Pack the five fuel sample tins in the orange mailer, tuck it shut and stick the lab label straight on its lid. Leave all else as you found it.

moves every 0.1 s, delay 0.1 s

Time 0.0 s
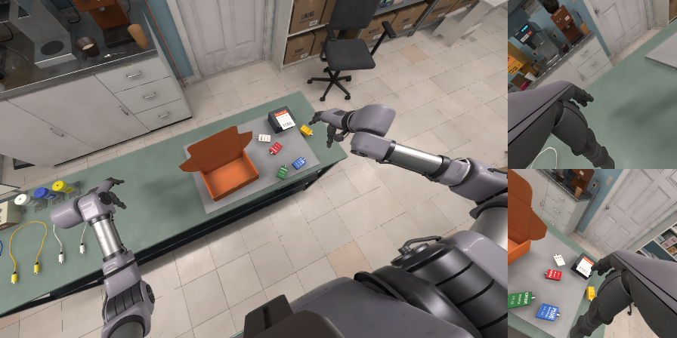C569 R562641344500600500457500590096t515488623i526605624m505606625r484606622l460602603e637589269 L356678289500600500543500409096t515512623i526395624m505394625r484394622l460398603e417638205

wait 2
Rr501490501l500498501
Rr504458494l505476507
Rr505437467l511447495
Rr503451447l512441467
Rr501480455l507464454
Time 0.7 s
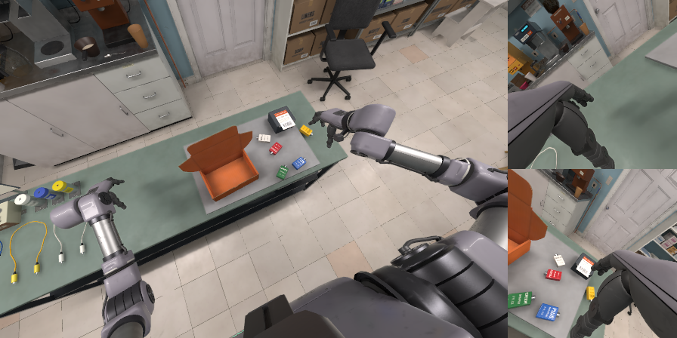C569 R562641344500600500457500590096t515488623i526605624m505606625r488560612l467572609e637589269 L356678289500600500543500409096t515512623i526395624m505394625r484394622l460398603e417638205

Rl501491467
Rr500500493l499502486
Rr500500498l500501494
R499503499500499500500t500504501i500497501m500496500e498512496
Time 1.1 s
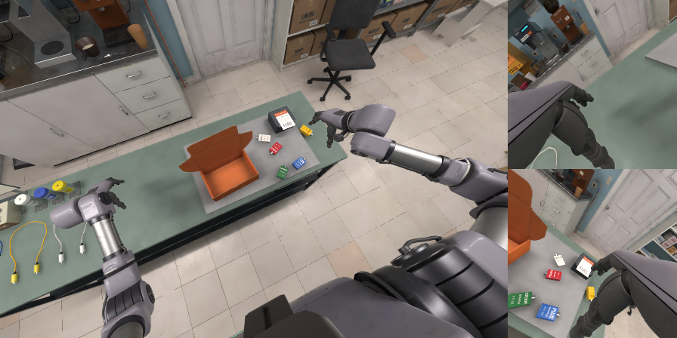C569 R562641344500600500457500590096t515488623i526605624m505606625r489540567l473538563e637589269 L356678289500600500543500409096t515512623i526395624m505394625r484394622l460398603e417638205

R497507497500498501500t500507501i499493501m500493500e493531491
R492516493500495501500t500509501i499490501m500490500e485552483
R487526490501491502500t500510500i499490500m500490500e477563478
R483536487501488502500t500510500i499491500m500489500
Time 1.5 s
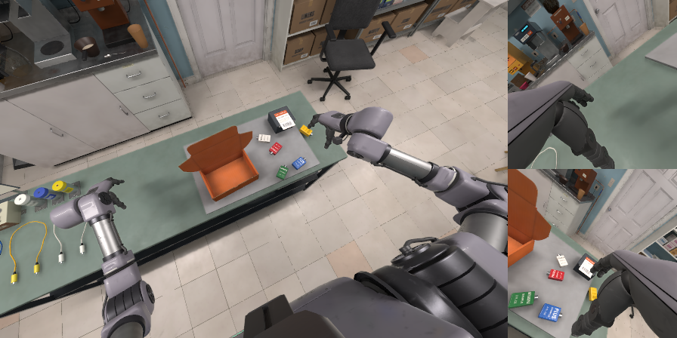C569 R561645342499600500454499589088t515495624i525597626m505599625r489540566l473537560e633602265 L356678289500600500543500409096t515512623i526395624m505394625r484394622l460398603e417638205

R479543485502486502500t500504501i500499500m500498500
R475546485502485501500t500515500i500493500m500492499r500500498l500500498
R474546486501484501500t500503500i500498500m500498500r500500499l500500499
R472546486501482500500i500497499m500497500l500500501
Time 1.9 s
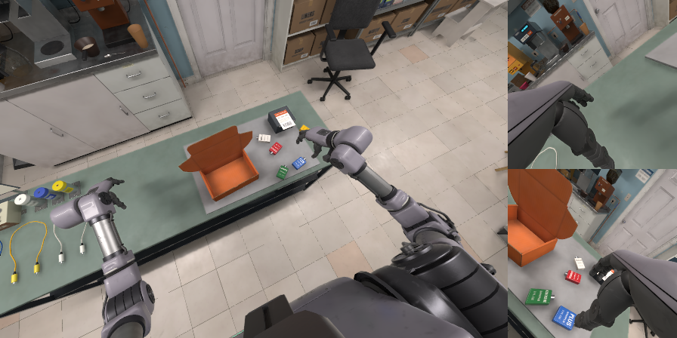C569 R552662336496600502437496578069t515506625i524590626m505590625r489540566l473537559e617629252 L356678289500600500543500410096t515512623i526395624m505394625r484394622l460398603e417638205

R472546486501481499500r500500501l500500501
R473543488500482498500
R476540490500482497500
R482533493500484497500
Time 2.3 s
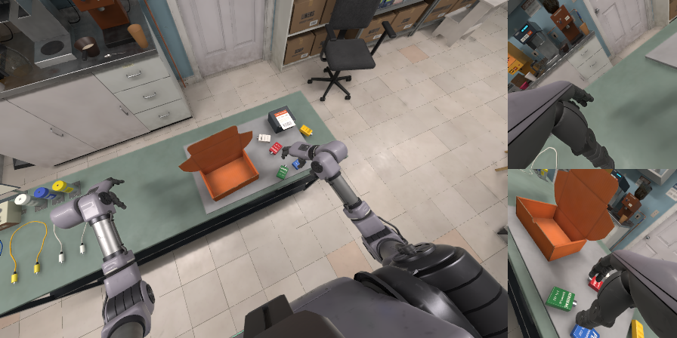C569 R540682330497600501419497558066t515506625i524587625m505587625r489540566l473537560e596645245 L356678289500600500543500410096t515512623i526395624m505394625r484394622l460398603e417638205

R489524495499488498500
R495513498499493499500
R499505500500497499500
hold
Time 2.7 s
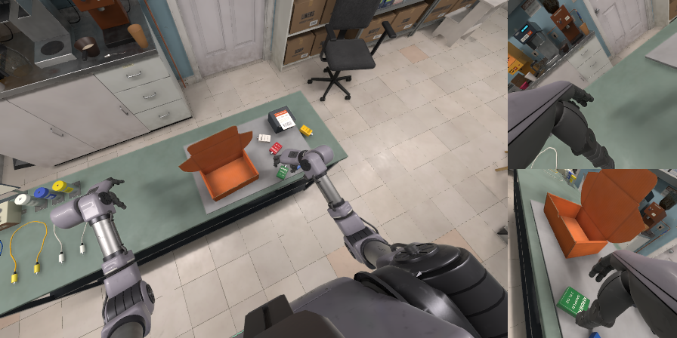C569 R535693328500600500409500542066t515506625i524587625m505587625r489540566l473537560e585648245 L356678289500600500543500409096t515512623i526395624m505394625r484394622l460398603e417638205

hold
R500501500
R501503500
R501507501
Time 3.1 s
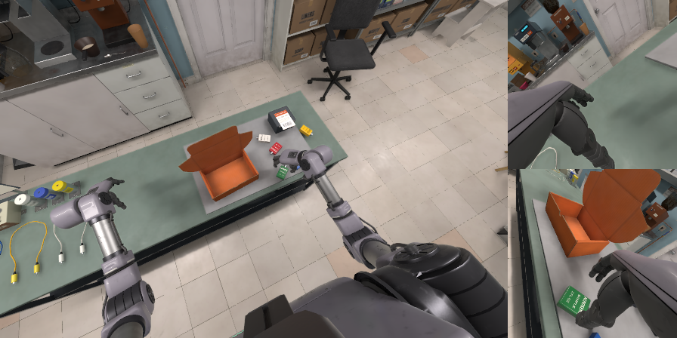C569 R535694328500600500409500542066t515506625i524587625m505587625r489540566l473537560e585648245 L356678289500600500543500409096t515512623i526395624m505394625r484394622l460398603e417638205

R503514501
R503520502500501501500
R503523501
R503524501500501500500t500501500i500497501m500498500
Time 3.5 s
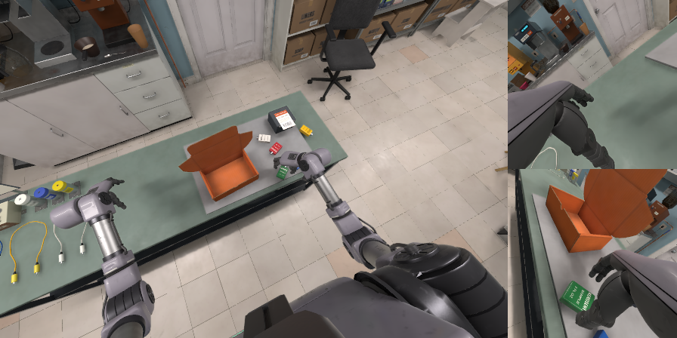C569 R536701329499600500409500542066t515506625i524587625m505587625r489540566l473537560e585649245 L356678289500600500543500409096t515512623i526395624m505394625r484394622l460398603e417638205

R502520501t500505500i499493500m500495500
R501515501t500508500i499491500m500492500
R500508501t500510500i499490500m500490500
R500504500t500511500m500489500
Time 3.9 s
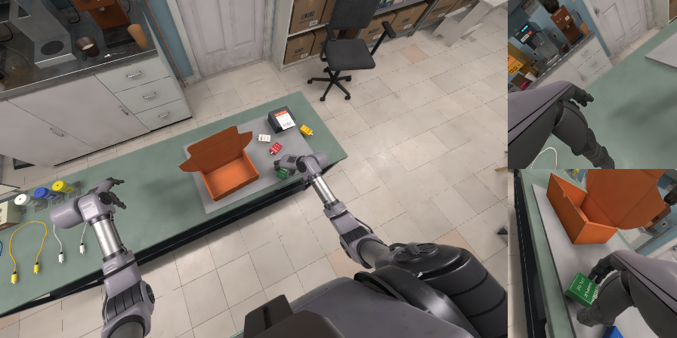C569 R536709329500600500410500543053t515512625i523579625m505581625r489540566l473537560e583649245 L356678289500600500543500409096t515512623i526395624m505394625r484394622l460398603e417638205

R500502500t500510500i500495500m500495500
Rt500498500i500498500m500495500
Rt500505499i500496499m500497499r500500499l500500499
Rt501513497i499493499m500494498r500500497l500500498
Rt502521495i499491498m500492497l500500497
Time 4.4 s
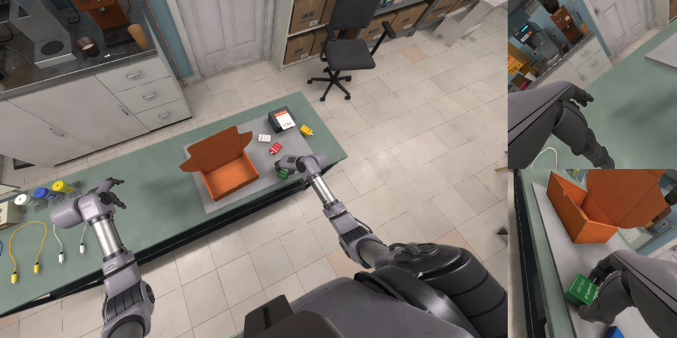C569 R536709329500600500410500543041t515517625i523573625m505573625r489540565l473538559e582649245 L356678289500600500543500409096t515512623i526395624m505394625r484394622l460398603e417638205

Rr500500497
Rt501520496i499489498m500490498r500500497l500500498
Rr500500497l500500498
R500499500r500500497l500500498
R500497500
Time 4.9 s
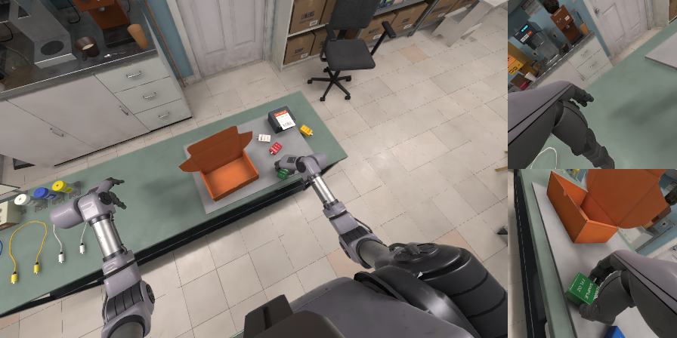C569 R536709329500600500410500543040t515519624i523573625m505573625r489540561l473538556e582649245 L356678289500600500543500409096t515512623i526395624m505394625r484394622l460398603e417638205

R500493500t502520496m500490497r500501497l500501498
R499486500
R497479501500501500500
R492474502500505500500r500501499l500501498
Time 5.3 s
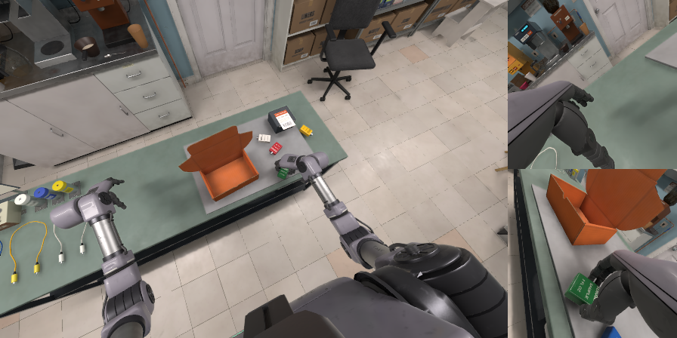C569 R536706329500600500410500543040t515518624i523573625m505573625r488541557l473538553e583649244 L356678289500600500543500409096t515512623i526395624m505394625r484394622l460398603e417638205

R484471504500509500500
R474471506500514500500
R466472508499519500500r500501499l500501499
R463475508499520500500
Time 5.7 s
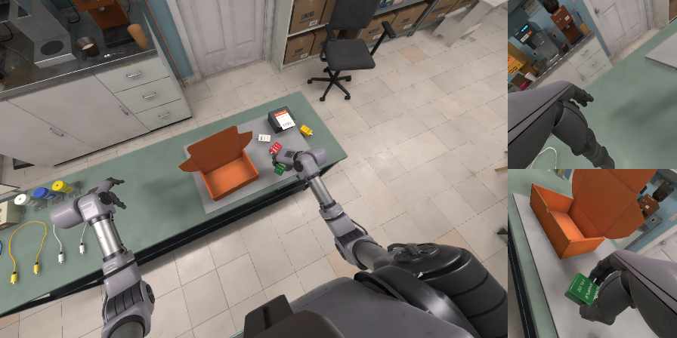C569 R529694331500600500416500554040t515518624i523573625m505573625r488542556l472539551e576651243 L356678289500600500543500409096t515512623i526395624m505394625r484394622l460398603e417638205

R463477508500520500500
R469482506500517499500
R478487504500512499500
R489493503501506500500
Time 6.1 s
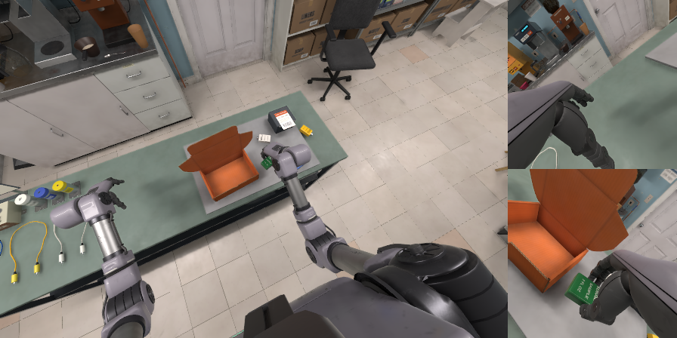C569 R514684333500600499435500576040t515518624i523573625m505573625r488543556l472540551e552652241 L356678289500600500543500409096t515512623i526395624m505394625r484394622l460398603e417638205

R496498501501502500500
hold
hold
hold
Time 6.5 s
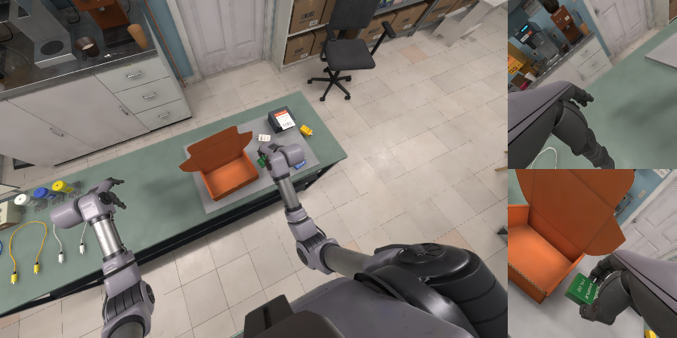C569 R511683334500600500440500580040t515518624i523573625m505573625r488543556l472540551e546651240 L356678289500600500543500409096t515512623i526395624m505394625r484394622l460398603e417638205

B499497504
B498493510
B496487518
Rt503520496 B494482525
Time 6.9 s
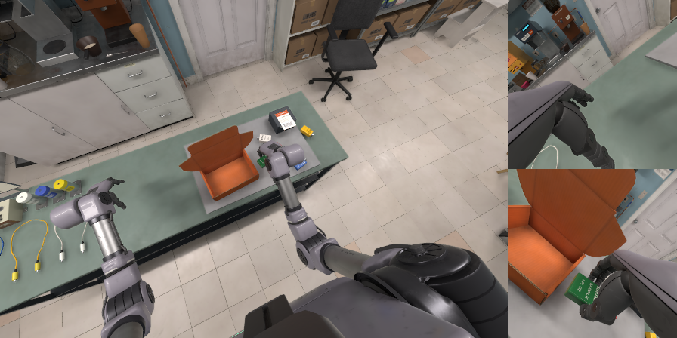C569 R511683334500600500439500579040t515518624i523573625m505573625r488543556l472540551e547651240 L356678288500600500543500410096t515512623i526395624m505394625r484394622l460398603e417638205

B492477533
B491473539
B490468546
B489463552
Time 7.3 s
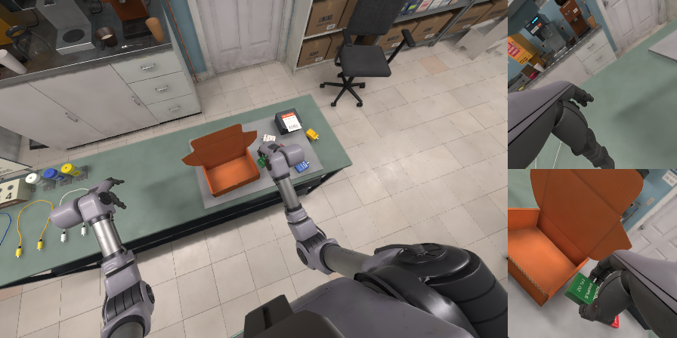C569 R512687331500600500439500579040t515518624i523573625m505573625r488543556l472540551e547655237 L356682286500600500543500410096t515512623i526395624m505394625r484394622l460398603e418642202

B488459557
B487455564
B487452569
B486448573
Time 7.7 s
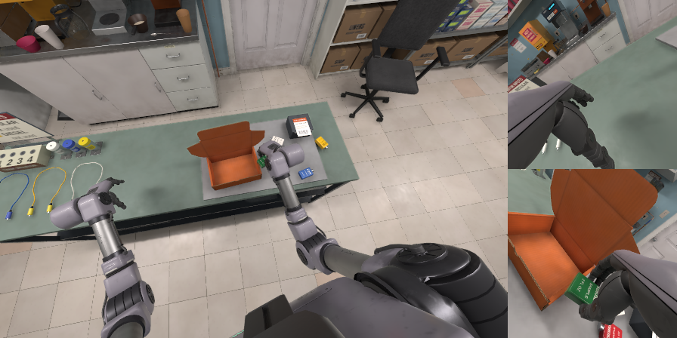C569 R512683334500600500438500579040t516518624i523573625m505573625r488543556l472540551e548651240 L357678287500600500544500410096t515512623i526395624m505394625r484394622l460398603e419638204

B485446575
B485445578
B485443581
B485441582
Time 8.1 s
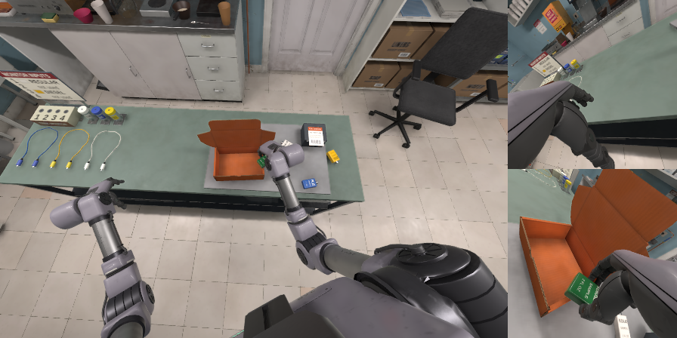C569 R515685333500600500439500579040t516518624i523573625m505573625r488543556l472540551e551654239 L360681286500600500543500410096t515512623i526395624m505394625r484394622l460398603e421641203

B484441582
B484441583
B484441584
B485442582
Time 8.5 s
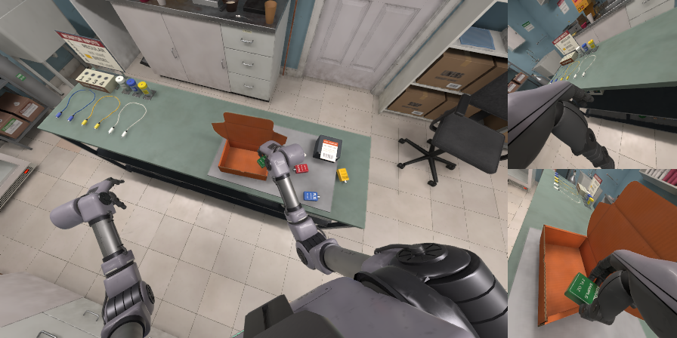C569 R509684331500600500435500576040t516518624i523573625m505573625r488543556l472540551e551652240 L356679278500600500547500412096t515512623i526395624m505394625r484394622l460398603e424640195

B485443581
B485444579
B485448573
B486450570
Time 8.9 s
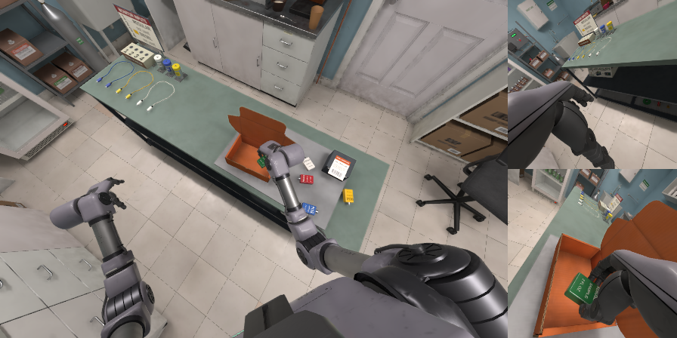C570 R512679331500600500438500579040t516518624i523573625m505573625r488543556l472540551e548647237 L357675284500600500544500410096t515512623i526395624m505394625r484394622l460398603e419635200

B487452567
B488456562
B489461556
B489465550
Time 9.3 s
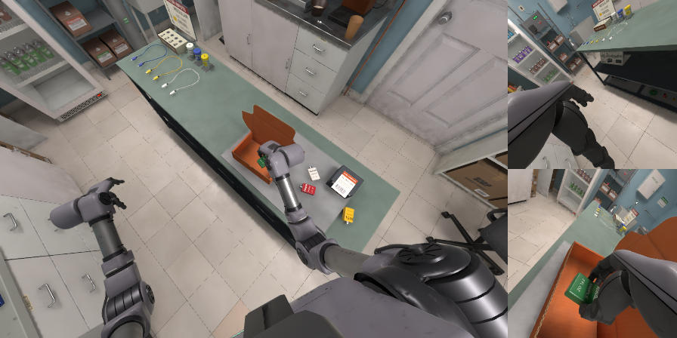C569 R513685335500600500439500580040t516518624i523573625m505573625r488543556l472540551e548653241 L358680290500600500543500410096t515512623i526395624m505394625r484394622l460398603e418641206

B490470544
B492474538
Rt501520496 B494479530
B495484523
